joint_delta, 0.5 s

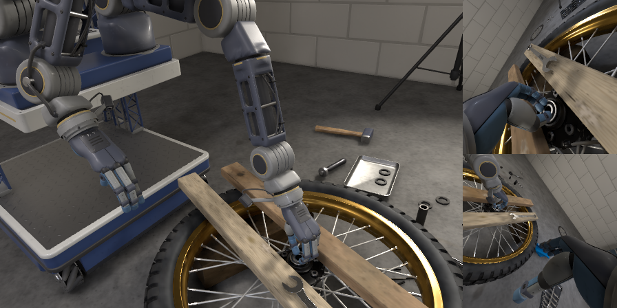R joints -16 53 -33 142 -28 -55 30, 572 -192 429, 0 0 -100, 100 0 0, 81, tips 13 -10 103, 18 89 104, 3 90 105, -11 90 102. L joints 2 91 9 70 -15 -17 -7, 800 51 202, 1 0 -100, -95 31 -1, 9, tips 13 -30 102, 19 -53 104, 5 -50 103, -8 -34 52. Torso joints 176. Camera 1056 -425 775, -58 64 -50, 77 64 -7

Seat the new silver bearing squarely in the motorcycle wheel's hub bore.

R500498499502499500500500 L495449492555513501501540t500523502i501480501m500477502r500500503
